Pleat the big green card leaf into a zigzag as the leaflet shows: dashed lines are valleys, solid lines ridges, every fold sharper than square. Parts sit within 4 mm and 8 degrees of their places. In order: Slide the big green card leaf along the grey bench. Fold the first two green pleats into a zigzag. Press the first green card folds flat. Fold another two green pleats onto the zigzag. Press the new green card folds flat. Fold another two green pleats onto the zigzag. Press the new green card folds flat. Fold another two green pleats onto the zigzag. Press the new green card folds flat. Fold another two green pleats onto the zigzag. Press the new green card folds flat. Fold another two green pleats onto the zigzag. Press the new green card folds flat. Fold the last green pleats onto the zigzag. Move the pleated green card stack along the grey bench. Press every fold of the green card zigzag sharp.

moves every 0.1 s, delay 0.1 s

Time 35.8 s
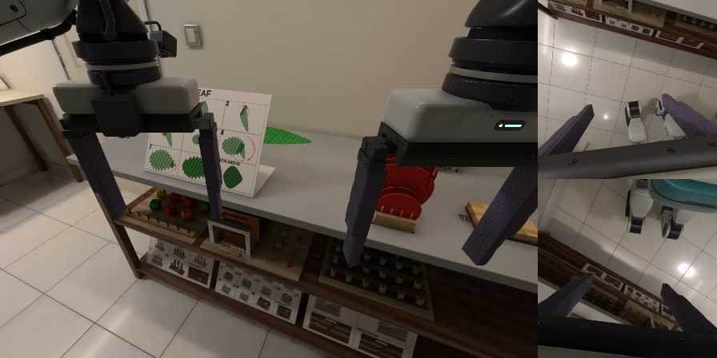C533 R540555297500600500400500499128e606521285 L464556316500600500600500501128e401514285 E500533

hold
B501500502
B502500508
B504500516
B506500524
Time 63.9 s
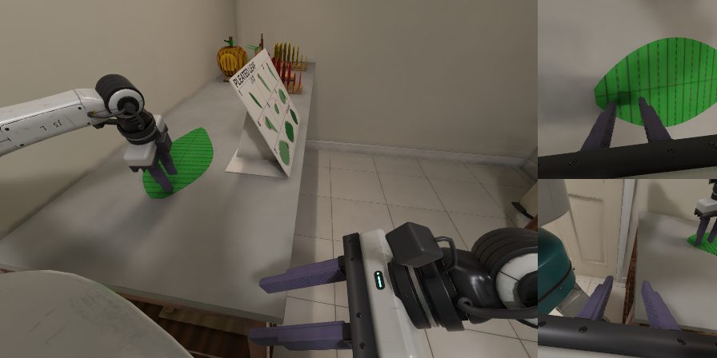C538 R497582287419557514517500599053e612546234 L433599378499595531497469595042e382541302 E536538

L494498543503501500500
L494498545504502500500
L494498545504502500500
L494498546504502500500
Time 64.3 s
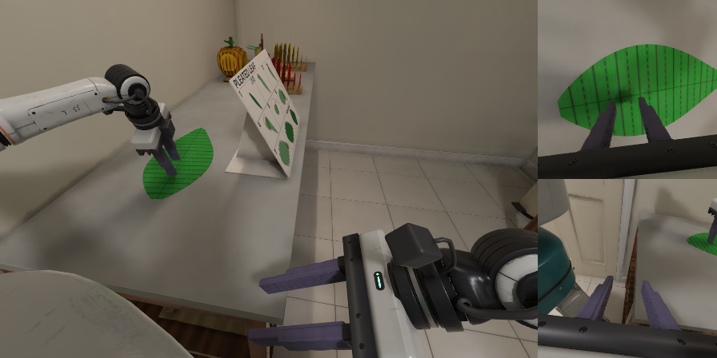C538 R497582287419557514517500599053e612546234 L430598398500594534499466594042e390539313 E536538

L494499546504502500500e523493522
L495499545504501500500e525492522
L496498546504501500500
L497498545504502501500
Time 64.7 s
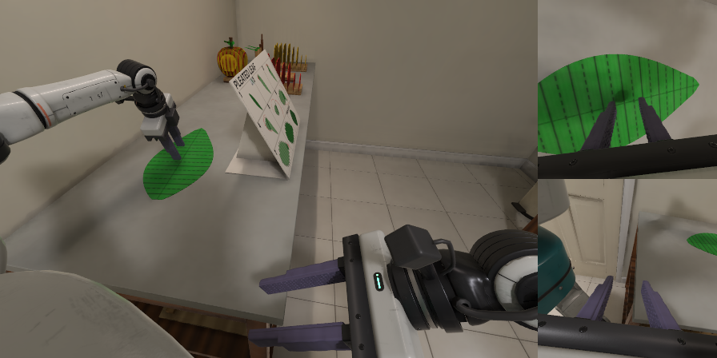C538 R497583287419557514517500599053e612546234 L427597418501592538501462592042e402536323 E536538

L498503538504502501500
L499507529503501500500
L499510517
L500510505
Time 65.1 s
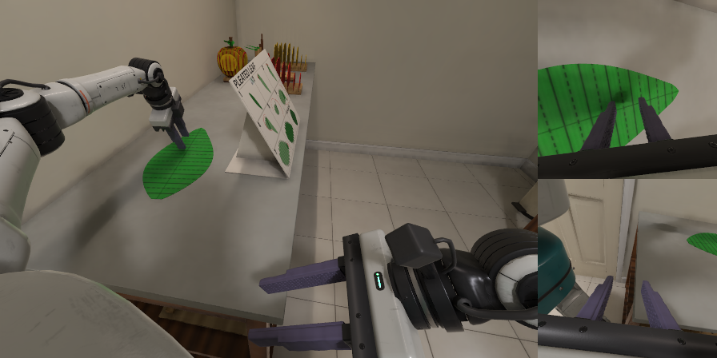C538 R497582287419557514517500599053e612546234 L427599432502591541504459591042e414537331 E536538

L501506493
R500500500 L503503484499500500500
L506504473497500500500
L508505464497500500500
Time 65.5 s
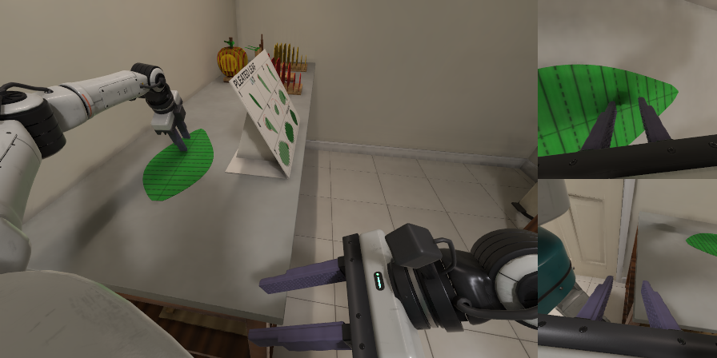C538 R497582287419557514517500599053e612546234 L428601429502591541504459591042e407537327 E536538

L508505460496500500500
L508505460495500500500
L508504460496500500500
L508505459496500500500
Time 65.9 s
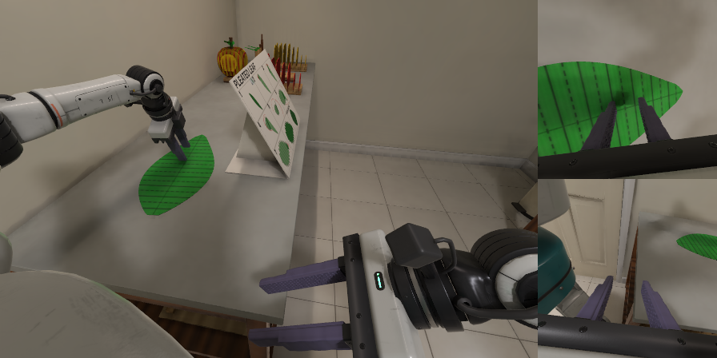C538 R497582287419557514517500599053e612546234 L431601414502592538504462592042e398537321 E536538

L508505460495500500500
L508505461495500500500
L509505460496500500500
L509505460496500500500
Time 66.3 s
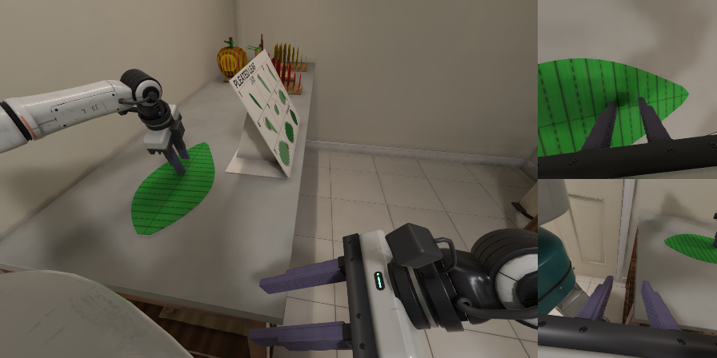C538 R497582287419557514517500599053e612546234 L435601396502594533504467594042e389539312 E536538

L510505460495500500500
L511505460495500500500
L513505461495500500500
L515505462495500500500
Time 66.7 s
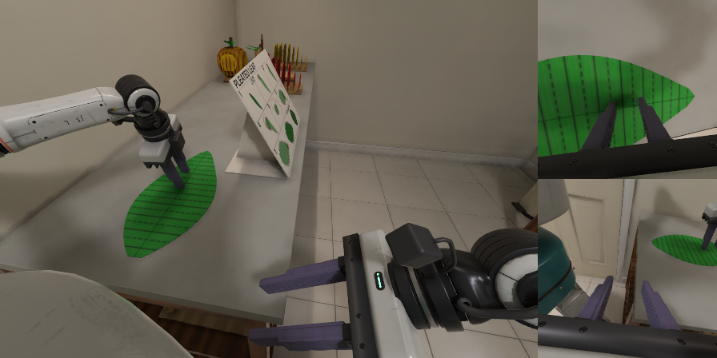C538 R497582287419557514517500599053e612546234 L440601381501596529504471595042e386540308 E536538

L516505463495500500500
L516505463496500500500
L516504464496500500500
L517505462495500500500
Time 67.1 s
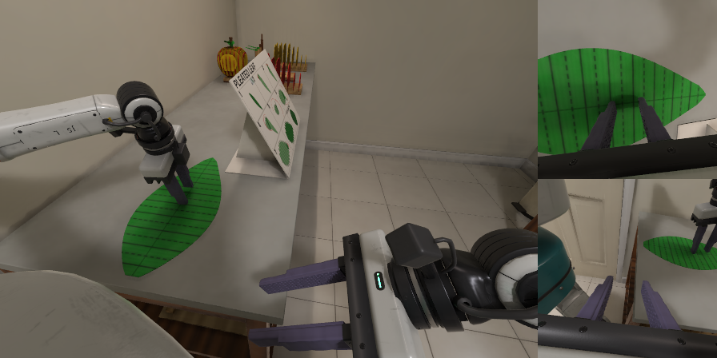C538 R497582287419557514517500599053e612546234 L447602363501597524504476597042e384540305 E536538

L517505462495500500500
L516505463496500500500
L513504470497500500500
L509504478497500500500
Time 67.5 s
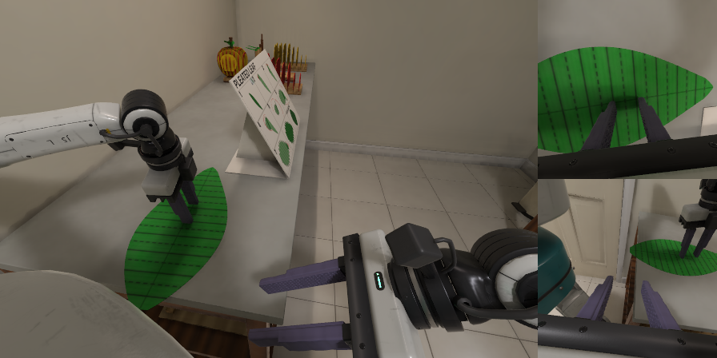C538 R497582287419557514517500599053e612546234 L454602348500598519504481598042e385540306 E536538

L505504488
hold
hold
hold
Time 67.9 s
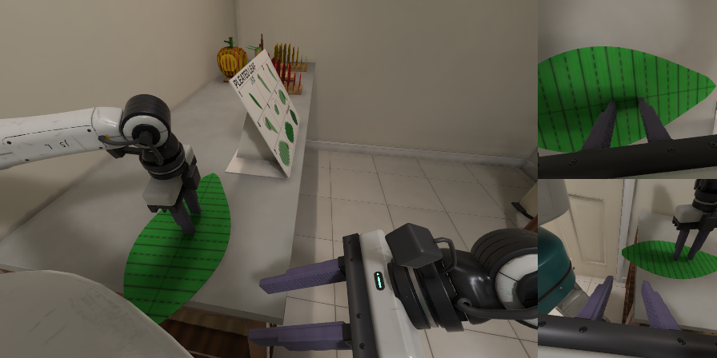C538 R497582287419557514517500599053e612546234 L456603344501598518504482598042e385540306 E536538

L501503507
L502503514
L503503519
L502503519
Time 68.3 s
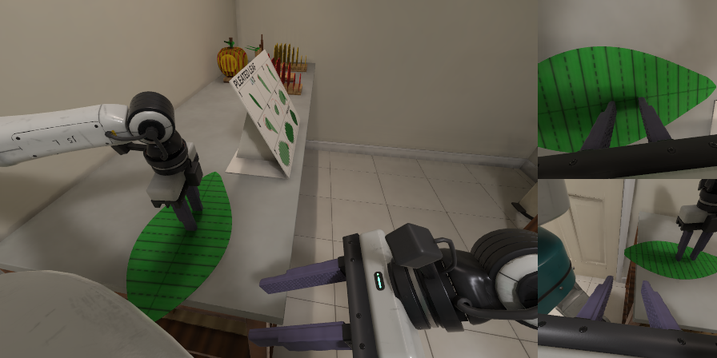C538 R497582287419557514517500599053e612546234 L457603348501599516504484599043e387540309 E536538

L501503513
hold
hold
hold
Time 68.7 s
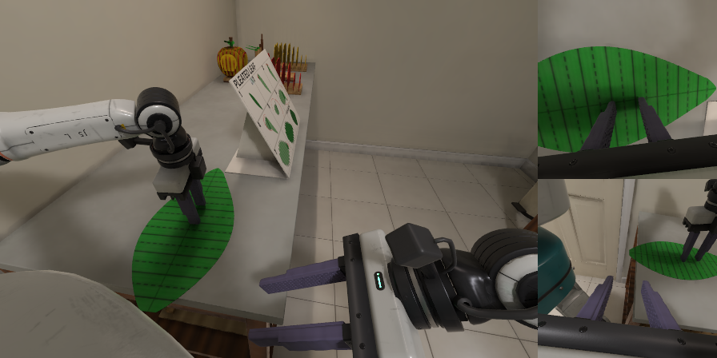C538 R497582287419557514517500599053e612546234 L457603351501599516504484599042e388539310 E536538

L500491501
L500481501
L500485500
L500494500
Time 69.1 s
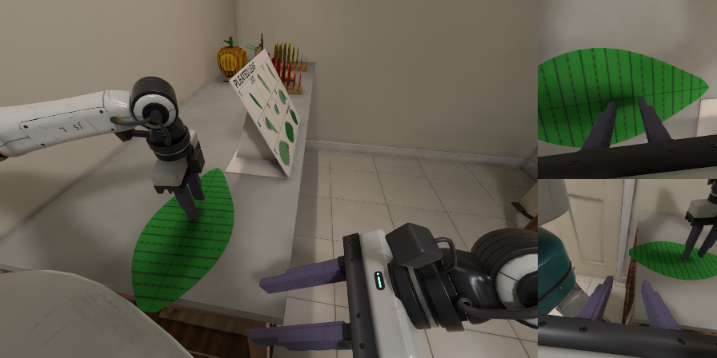C538 R497582287419557514517500599053e612546234 L457597351501599517504483598042e388539310 E536538

hold
hold
hold
R501500501500501500500 L502501501
R502500501 L503501502 B499500502
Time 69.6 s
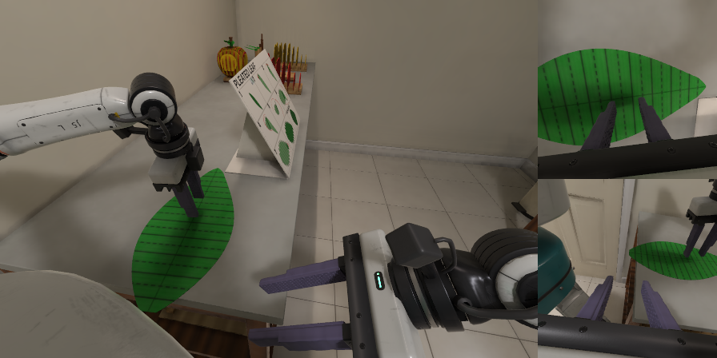C538 R497582287419557514517500599053e612546233 L457597351501598517504483598042e388539310 E536538

R502500501 L503500502 B498500504
R502500502 L503500502 B497500506
R503500503500501500500 L505500504500501500500 B497500508
R505501503 L507500505 B496500509
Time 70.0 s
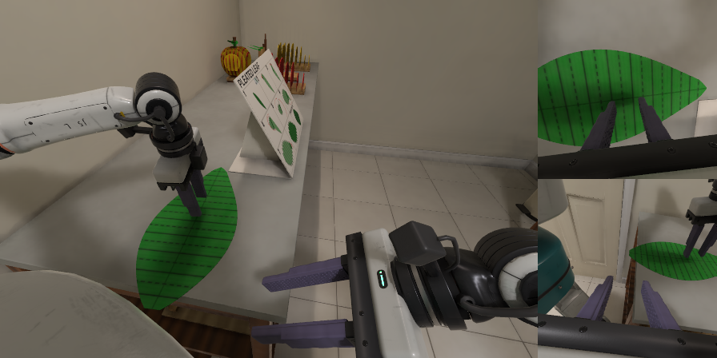C538 R498582288419557515518500598053e613546233 L459597353501599517505483598042e390539312 E536538

R507501503500501500500 L509500505500502500500 B496500510
R508500503500502500500 L512500506 B495500512
R508500504500502500500 L514500507500502500500 B494500513
R509500505500502500500 L515500507500503500500 B493500514
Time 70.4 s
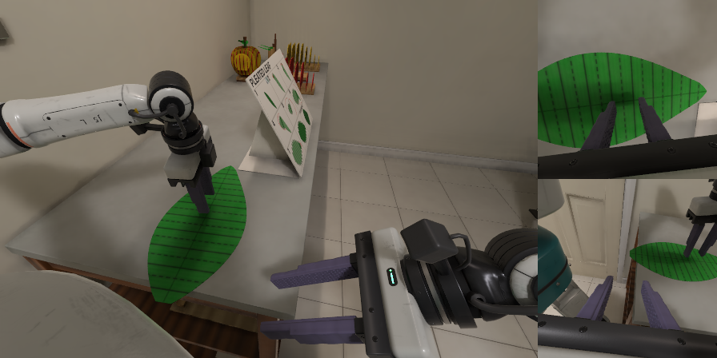C538 R501582289420557517520500598053e614546231 L463597355501599517507483598042e393538316 E536538

R511500505500503500500 L516500508 B493500516
R512500505500503500500 L518500508501503500500 B493500517
R512500505500503500500 L519500509501503500500 B492500518
R513500505500503500500 L521500509500503499500 B492500519
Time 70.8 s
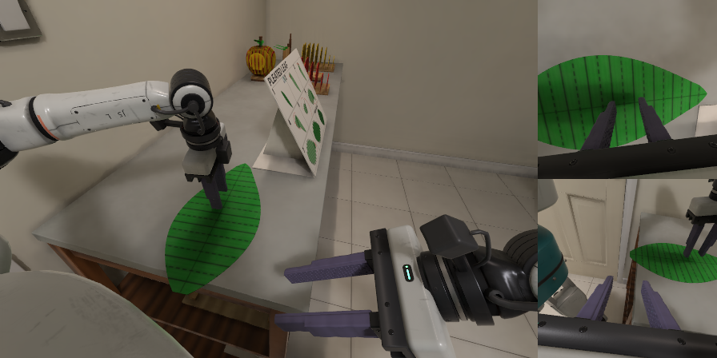C538 R507582292420557520525500597053e616546227 L472597359501598517512483598042e400537322 E536538

R514500505500504500500 L523500509500504499500 B491499520
R515500505500504500500 L525500509500504500500e520494513 B491499521
R516500504500504500500 L526499509500504500500 B490500522
R516500505500504500500 L526499510500504500500 B490500523
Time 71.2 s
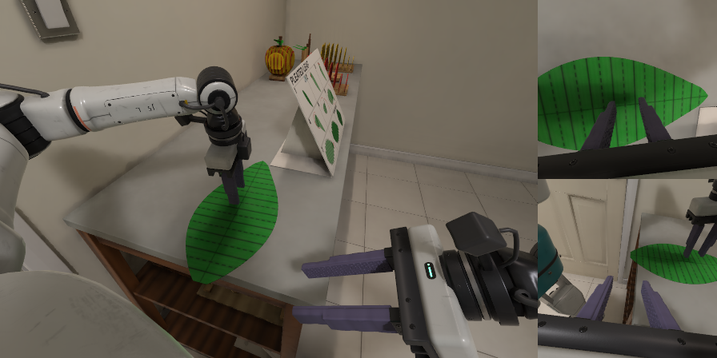C538 R513582294422557525530500595053e618547223 L483597363503599517518483597042e410535328 E536538

R516500505500504500500 L526501509501504500500 B490500523
R518500504500504500500 L528500508501505499500 B490500523
R519500504500505500500 L530500508500505499500 B490500523
R518500504500505499500 L530500508500504500500 B490500524
